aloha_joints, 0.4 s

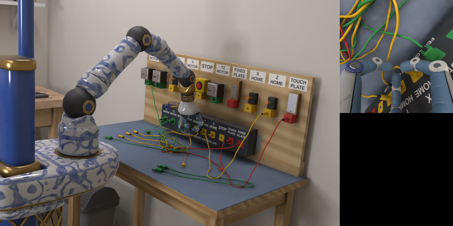R joints -5 43 -1 83 1 42 -2, 650 44 72, 21 2 -98, 98 8 21, 17, tips 0 -17 133, 14 8 133, -14 8 133. Torso joints 577. Base. Camera -688 -1263 582, 66 72 -23, 74 -66 7
[-0.087, 0.751, -0.020, 1.446, 0.025, 0.736, -0.026, 0.12, 0.000, -0.017, 0.133, 0.014, 0.008, 0.133, -0.014, 0.008, 0.133, 0.577, 0.000, 0.000, 0.000]

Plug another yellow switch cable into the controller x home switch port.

[-0.085, 0.750, -0.020, 1.447, 0.025, 0.736, -0.028, 0.12, 0.000, -0.017, 0.133, 0.014, 0.008, 0.132, -0.014, 0.009, 0.133, 0.577, 0.001, -0.008, 0.000]
